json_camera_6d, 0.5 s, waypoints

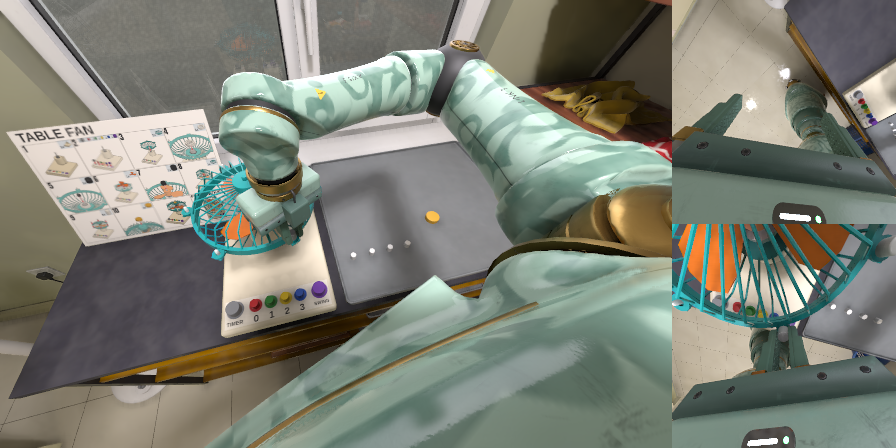R -79 17 403, -1 58 81, 72 -56 41, 13. L -474 191 73, 1 58 82, 64 -63 44, 110. Base. Head -34 55. Camera 556, 0 -58 -82
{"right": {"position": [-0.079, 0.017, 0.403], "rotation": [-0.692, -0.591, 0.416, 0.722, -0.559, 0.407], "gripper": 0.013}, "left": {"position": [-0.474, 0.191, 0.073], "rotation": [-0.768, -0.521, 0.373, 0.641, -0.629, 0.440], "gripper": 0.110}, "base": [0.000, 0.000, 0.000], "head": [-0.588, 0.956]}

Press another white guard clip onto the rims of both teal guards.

{"right": {"position": [-0.078, 0.025, 0.414], "rotation": [-0.692, -0.588, 0.419, 0.722, -0.561, 0.406], "gripper": 0.000}, "left": {"position": [-0.474, 0.190, 0.074], "rotation": [-0.768, -0.520, 0.374, 0.641, -0.629, 0.440], "gripper": 0.110}, "base": [0.000, 0.000, 0.000], "head": [-0.587, 0.956]}
